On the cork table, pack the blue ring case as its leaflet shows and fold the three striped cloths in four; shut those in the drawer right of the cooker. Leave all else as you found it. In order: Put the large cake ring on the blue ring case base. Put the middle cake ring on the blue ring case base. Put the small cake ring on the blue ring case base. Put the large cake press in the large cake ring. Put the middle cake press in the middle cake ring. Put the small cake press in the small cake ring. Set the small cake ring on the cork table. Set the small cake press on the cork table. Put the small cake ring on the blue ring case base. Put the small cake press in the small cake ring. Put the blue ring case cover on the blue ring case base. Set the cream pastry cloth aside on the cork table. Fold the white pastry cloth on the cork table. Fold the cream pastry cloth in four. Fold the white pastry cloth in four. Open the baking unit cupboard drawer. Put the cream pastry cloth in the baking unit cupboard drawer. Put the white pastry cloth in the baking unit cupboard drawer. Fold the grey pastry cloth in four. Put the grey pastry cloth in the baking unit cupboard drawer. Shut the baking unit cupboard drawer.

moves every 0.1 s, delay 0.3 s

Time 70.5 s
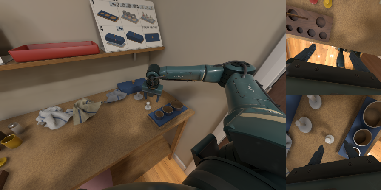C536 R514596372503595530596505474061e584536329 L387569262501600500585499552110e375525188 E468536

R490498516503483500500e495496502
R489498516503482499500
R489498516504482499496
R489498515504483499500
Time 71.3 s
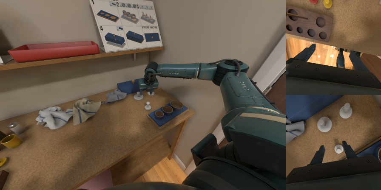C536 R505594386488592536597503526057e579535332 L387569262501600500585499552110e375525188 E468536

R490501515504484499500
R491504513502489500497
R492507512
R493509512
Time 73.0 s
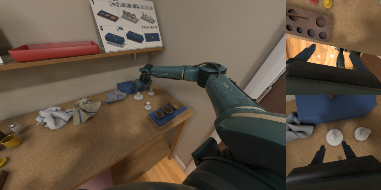C536 R495601401478591536585500552054e567540336 L387569262501600500585499552110e375525189 E468536

R496510509
R496510507
R497511506
R497512505
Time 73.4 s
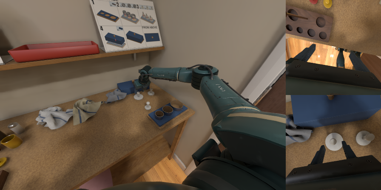C536 R493606406478591536585500552054e562542338 L387569262501600500585499552110e375525188 E468536

R498510505
R499506503
R500502501
R500500500
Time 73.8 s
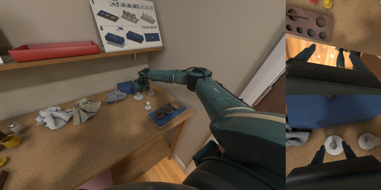C536 R492610408478591536585501552054e558545338 L387569262501600500585499552110e375525188 E468536

hold
R500500500500500500497
R500500500500500500497
R500500500500500500497
hold
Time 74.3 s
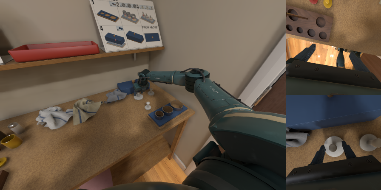C536 R491612409477591536585501552053e557546338 L387569262501600500585499552110e375525188 E468536

R500500500500500500497
hold
R500500500500500500497
hold
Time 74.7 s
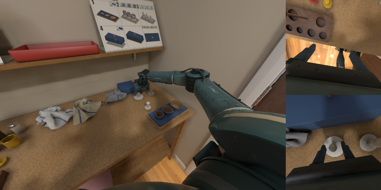C536 R491612409477591536585501552045e557546338 L387569262501600500585499552110e375525188 E468536

R500500500500500500497
hold
R500500500500500500497
hold
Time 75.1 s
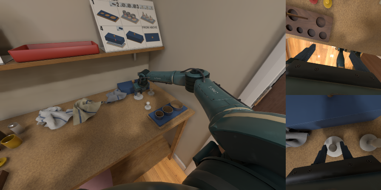C536 R491612409477591536585501552039e557546338 L387569262501600500585499552110e375525188 E468536

R500500500500500500497
hold
R500500500500500500497
hold
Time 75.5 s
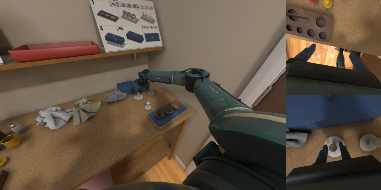C536 R491612409477591536585501552036e557546338 L387569262501600500585499552110e375525188 E468536

R500500500500500500497
hold
R500500500500500500497
hold
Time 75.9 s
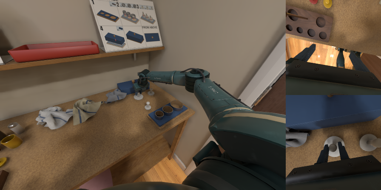C536 R491612409477591536585501552027e557546338 L387569262501600500585499552110e375525188 E468536

R500500500500500500497
hold
R500500500500500500497
hold
R500500500500500500497
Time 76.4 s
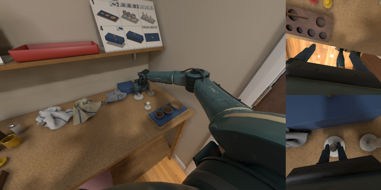C536 R491612409477591536585501552023e557546338 L387569262501600500585499552110e375525188 E468536

R500500500500500500497
R500500500500500500497
R500500500500500500497
R500500500500500500497
R500498500500500500497
R501490498500500500497
R503481496500500500497
R503476495500500500497
R503476495500500500497
R503477495500500500497
R503477494500500500497
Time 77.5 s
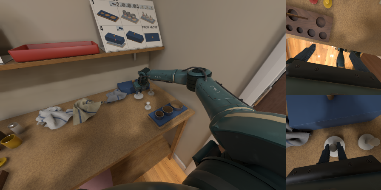C536 R492607408477591536585501552023e560543338 L387569262501600500585499552110e375525188 E468536

R506479494500500500497e509486498
R509482493500500500497e512488497
R515487491500503500500
R521492488500505500500
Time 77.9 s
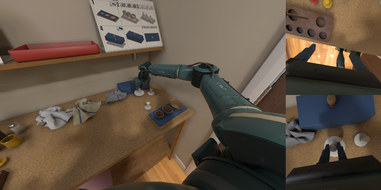C536 R493597406477591536585500552023e564538337 L387569262501600500585499552110e375525188 E468536

R527496487500506500497
R529498486500506500500
R530499486499506500500
R530500485499505500497
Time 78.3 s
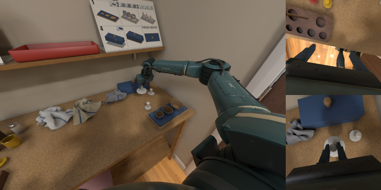C536 R499592402479590537587500549023e570536335 L387570262501600499585499552110e375525188 E468536

R530500485500505500500
R531499485500506499500
R531499486500506499497
R530499486500506500497
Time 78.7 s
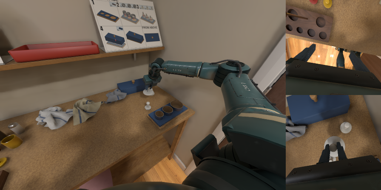C536 R514592395482591539591501541023e586537328 L387569262501600500585499552110e375525188 E468536

R530500486499506500500
R530499486500506500500
R530499486500506500500
R530499485500506500500
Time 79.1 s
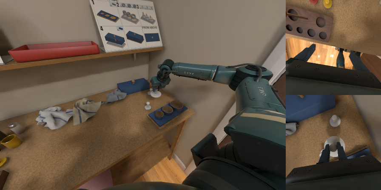C536 R525591390486590540594500533023e594538323 L387569262501600500585499552110e375525188 E468536

R530500485500506500500
R530500485500506500500
R530499486499506500500
R530499486499506500500
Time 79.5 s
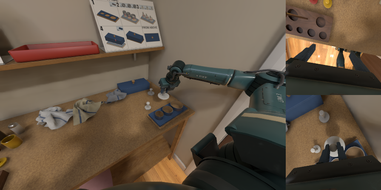C536 R540591383490590541597500524023e606541312 L387569262501600500585499552110e375525188 E468536

R527501487500506500500
R523503489500505499500
R517505492500503499497
R510507495500501500497
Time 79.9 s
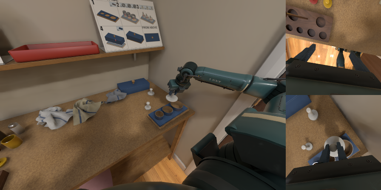C536 R553591377493591542599501515023e613543302 L387569262501600500585499552110e375525188 E468536

R505510498
R501512500
R500511500
R500509500500500500497
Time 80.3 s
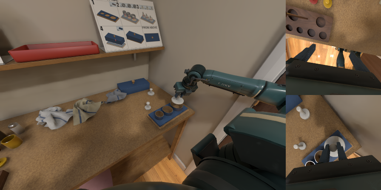C536 R559593374495591542599500511023e616544297 L387569262501600500585499552110e375525188 E468536

R500506500500500500497
R500504500500500500497
R499502500500500500497
R500500500500500500497
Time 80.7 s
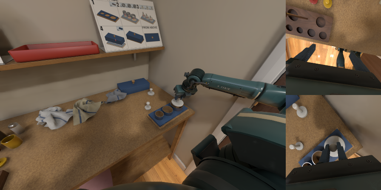C536 R559597374495591542599500511023e616544298 L387569262501600500585499552110e375525188 E468536

R500499500500500500497
R500499500500500500497
R500500500500500500497
R500500500500500500497
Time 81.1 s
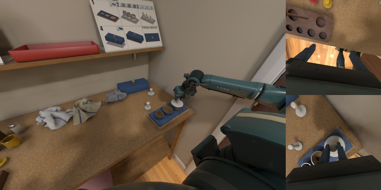C536 R559599374495591542599500511023e616544298 L387569262501600500585499552110e375525188 E468536

R500500500500500500497
R500500501500500500497
R500501501500500500497
R499502501500500500497
R500502502500500500497
R500503501500500500497
R500504500
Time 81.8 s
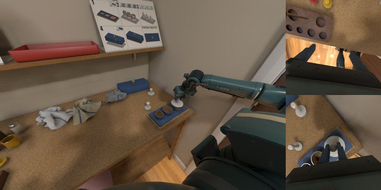C536 R559599374495591542599500511023e616544298 L387569262501600500585499552110e375525188 E468536

R500505500500500500497
R500505500500500500497
R500505500500500500497
R500505500
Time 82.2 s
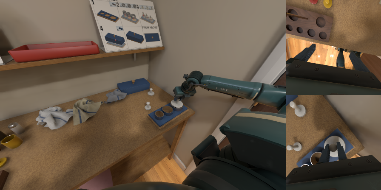C536 R559601375495591542599500511023e615544298 L387569262501600500585499552110e375525188 E468536

R500506500
R500508500500500500497
R500508500500500500497
R500508500500500500497
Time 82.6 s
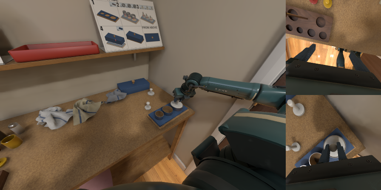C536 R559603375495591542599500511023e615544299 L387569262501600500585499552110e375525188 E468536

R500508499500500500497
R500509499500500500497
R500508500500500500497
R500507501500500500497
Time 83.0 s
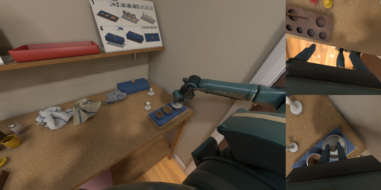C536 R559606375495591542599500511023e615544299 L387569262501600500585499552110e375525188 E468536

R500505500500500500497
R500502500500500500497
hold
hold
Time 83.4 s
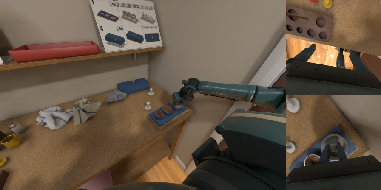C536 R559609375495591542599500511023e615544300 L387569262501600500585499552110e375525188 E468536

R500502499500500500512
hold
hold
hold
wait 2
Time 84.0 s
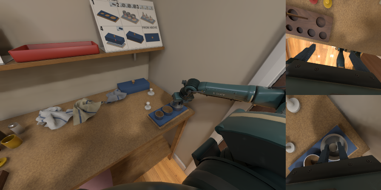C536 R559610374495591542599500511031e615544299 L387569262501600500585499552110e375525188 E468536

R500492500
R500485500e500503497
R500482500e500503497
R500483501e501501498
R498485503e499499502
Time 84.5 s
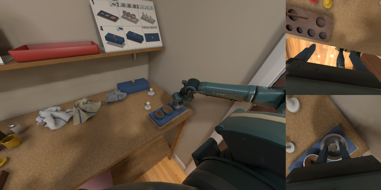C536 R559608374495591542599500511035e615544299 L387569262501600500585499552110e375525188 E468536

R495487506500500500503e496499506
R489491511
R485495516
R481498521
